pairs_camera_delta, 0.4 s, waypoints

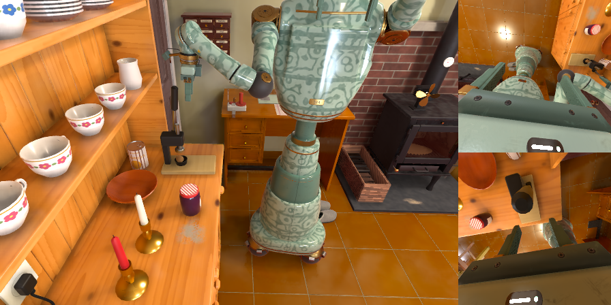R -152 -221 994, -9 81 58, -1 -58 82, 56. L 290 -348 664, -1 82 58, -99 -10 13, 110. Camera 705, 1 -82 -58

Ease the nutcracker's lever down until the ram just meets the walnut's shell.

R: position x=-25 y=+8 z=+6 rotation rx=+0.1 ry=+0.0 rz=+0.2 grip=-13 | L: position x=+0 y=+1 z=+0
